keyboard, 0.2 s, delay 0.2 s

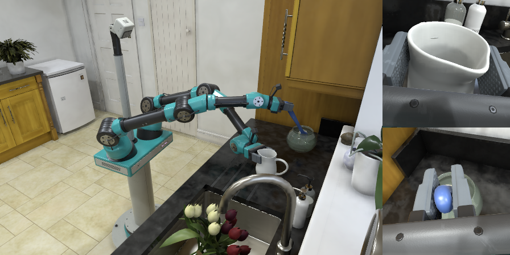R 503 587 1350, 98 19 -12, -11 -5 -99, 15. L 329 725 1095, 52 -14 -84, -85 0 -53, 79. Camera 1748, -1 46 89, 100 3 0

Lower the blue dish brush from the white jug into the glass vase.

R> d4 f13 s1 q1 x15 L> x10
